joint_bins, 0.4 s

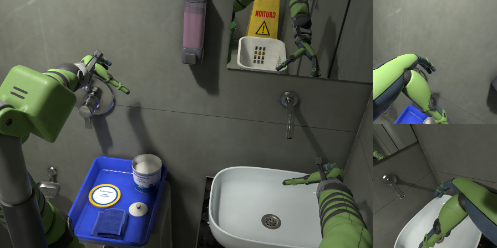R joints 10 31 28 100 -23 4 51, 727 -17 1039, 12 78 -61, 98 -17 -3, 118, tips 15 -28 141, 23 110 144, 6 110 144. L joints 62 -44 21 132 12 10 45, 414 497 1210, 78 3 -63, -8 -99 -14, 118, tips 15 27 141, 23 -110 144, 6 -110 144. Torso joints 377. Camera -119 -510 1877, 51 63 -59, 80 -60 4

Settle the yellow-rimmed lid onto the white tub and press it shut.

127 128 127 127 131 128 126 255 128 128 128 128 128 128 128 128 128 128 128 128 128 129 128 127 255 128 128 128 128 128 128 128 128 128 157
